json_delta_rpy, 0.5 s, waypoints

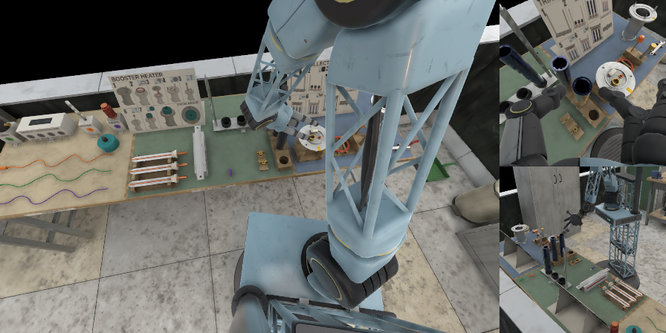R 594 142 1049, 63 -35 -69, -49 -87 0, 57, tips 0 -41 176, 30 124 157, 0 39 178, -30 124 157. Camera 4 211 1688, 47 6 -88, 12 -99 0

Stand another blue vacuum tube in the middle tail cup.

{"arm": {"position": {"x": 21.8, "y": -11.3, "z": -55.5}, "rotation": {"roll": -0.1, "pitch": 0.2, "yaw": -0.3}, "grip": 0.38, "thumb": {"thumb_x": 0.0, "thumb_y": -0.4, "thumb_z": 0.1}, "index": {"index_x": 0.0, "index_y": -0.4, "index_z": 0.5}, "middle": {"middle_x": 0.0, "middle_y": 0.2, "middle_z": 0.0}, "ring": {"ring_x": 0.0, "ring_y": -0.6, "ring_z": 0.7}}}
